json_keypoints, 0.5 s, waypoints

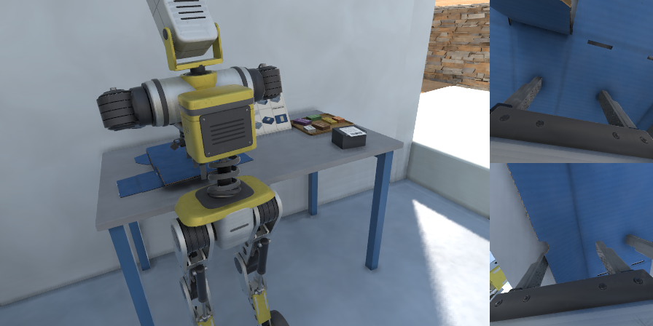R 302 -34 41, 17 -1 -98, 98 -2 17, 83. L 486 -60 15, 0 0 -100, -100 2 0, 100. Base. Camera -783 276 575, 82 -39 -42, -46 -88 -8
{"right": {"points": [281.0, -32.8, 158.8, 251.1, -33.4, 31.7, 352.5, -35.1, 49.6]}, "left": {"points": [486.0, -60.7, 134.8, 425.9, -59.1, 14.8, 546.1, -61.8, 14.8]}, "base": [0.0, 0.0, 0.000]}

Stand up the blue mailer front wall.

{"right": {"points": [319.2, -33.4, 184.8, 289.8, -34.2, 61.4, 371.8, -35.6, 69.3]}, "left": {"points": [485.1, -60.2, 123.7, 424.5, -58.6, 3.8, 544.9, -61.2, 3.5]}, "base": [-0.1, 0.0, 0.000]}
